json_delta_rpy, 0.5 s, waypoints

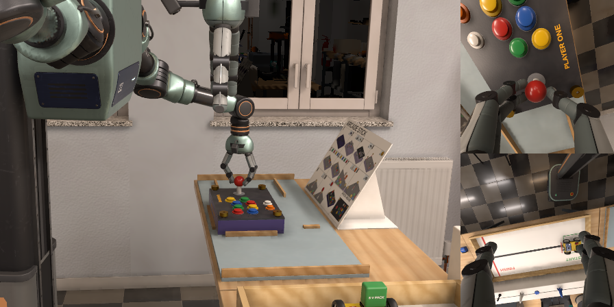R 330 -398 534, 0 0 -100, 0 100 0, 126, tips 0 -75 146, 12 74 147, -12 74 147. L 354 674 110, 0 0 -100, -97 25 0, 28, tips 0 22 146, 12 -23 147, -12 -22 147. Base. Camera 357 -1232 649, -2 97 -23, 100 2 2

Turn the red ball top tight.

{"right": {"position": {"x": -0.3, "y": -0.3, "z": -0.1}, "rotation": {"roll": 0.0, "pitch": 0.1, "yaw": 0.0}}, "left": {"position": {"x": -0.3, "y": 0.0, "z": 0.1}, "rotation": {"roll": 0.0, "pitch": 0.0, "yaw": -0.2}, "grip": 0.52, "thumb": {"thumb_x": 0.0, "thumb_y": 21.9, "thumb_z": 0.4}, "index": {"index_x": 0.0, "index_y": -19.8, "index_z": -0.5}, "middle": {"middle_x": 0.0, "middle_y": -21.9, "middle_z": -0.5}}, "base": {"forward": 0.2, "left": 0.0, "turn_left": 0.0}}
